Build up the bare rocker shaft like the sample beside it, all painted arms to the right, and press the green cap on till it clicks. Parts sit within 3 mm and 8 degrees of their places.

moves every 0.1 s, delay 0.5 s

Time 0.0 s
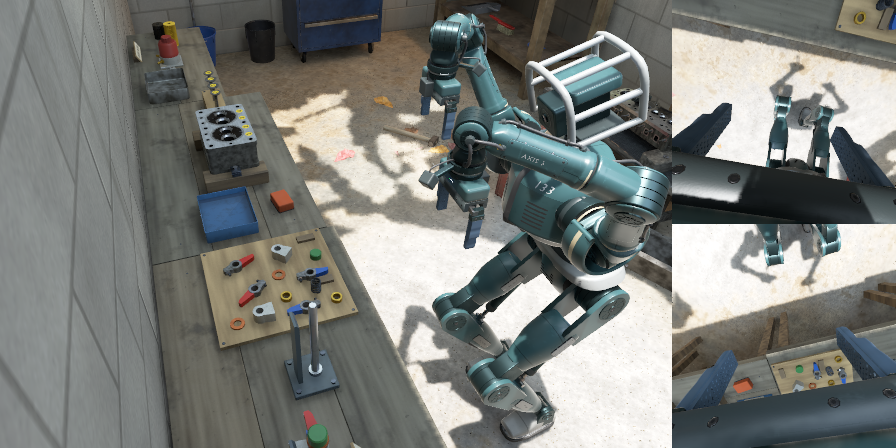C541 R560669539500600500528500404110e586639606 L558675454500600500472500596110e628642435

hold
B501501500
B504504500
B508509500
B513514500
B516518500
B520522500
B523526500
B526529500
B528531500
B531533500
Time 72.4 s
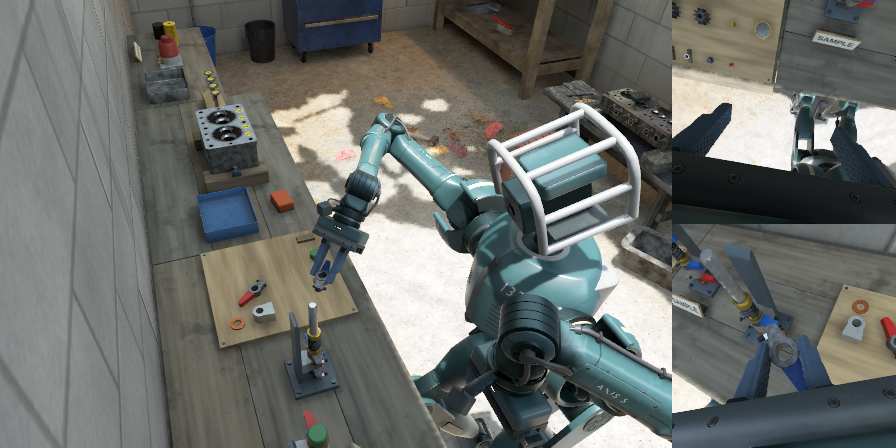C541 R492712453464571439414500551031e531684558 L553675347499600500472500596110e618656331

R507482475499483500500
R504491486499490500500
hold
hold
hold
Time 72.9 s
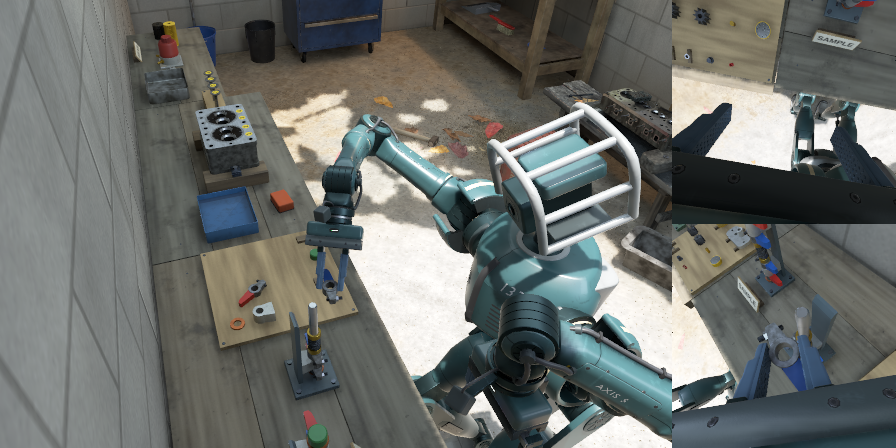C541 R497700434492571430401500511031e522679545 L553675347499600500472500596110e618656331

R492500497500501500500
R483501494
R480502493500502500500
R481503494
R486503495
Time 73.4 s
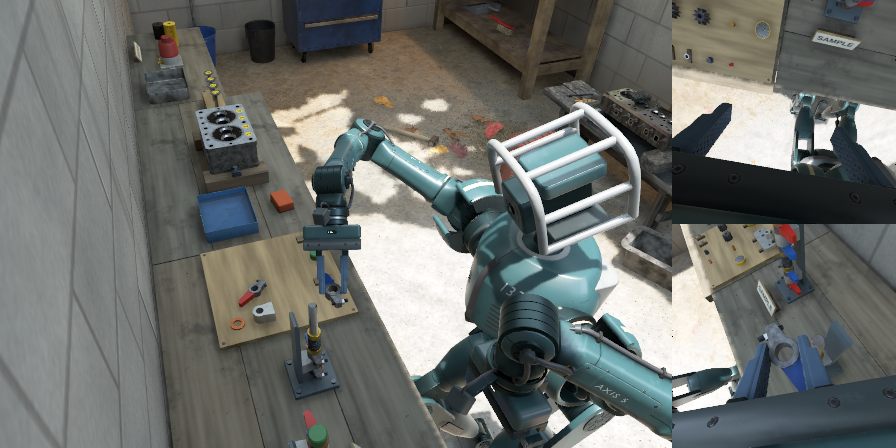C541 R498697429501570429400500499031e518678538 L553675347499600500472500596110e618656331

R491505497500501501500
R496507499
R499509500
R500511500
R500514500
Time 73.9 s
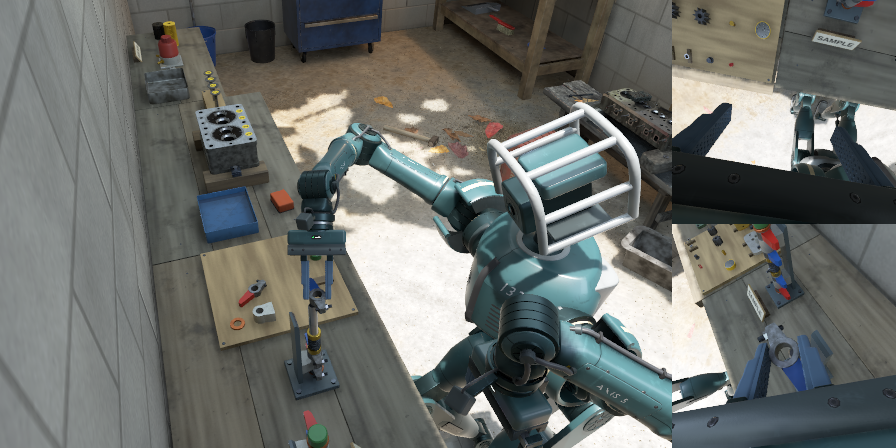C541 R489698426500570429400501501031e515679534 L553675347499600500472500596110e618656331

R500521500
R500528500500500499500e499508504
R500532500
R501532500
R501525500
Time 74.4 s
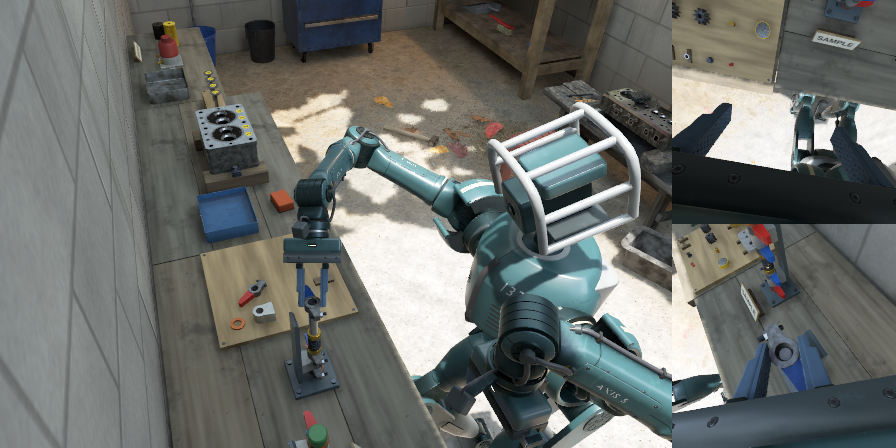C541 R488703426499571429400500502031e514680534 L553675347499600500472500596110e618656331

R500515501
R500506501
hold
hold
R500501500500500500510
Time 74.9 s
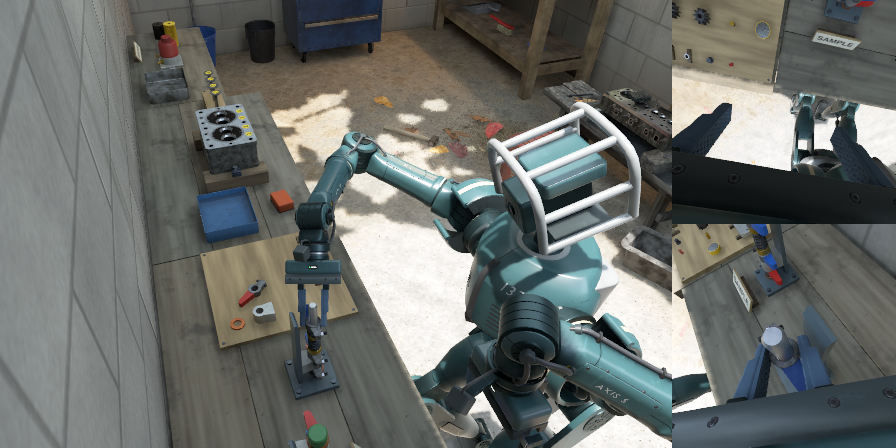C541 R488719426499571429400500502031e513686536 L553675347500600500472500596110e618656331

R500501500500500500507
hold
hold
R501495504
R501488512
R499483522502502500500
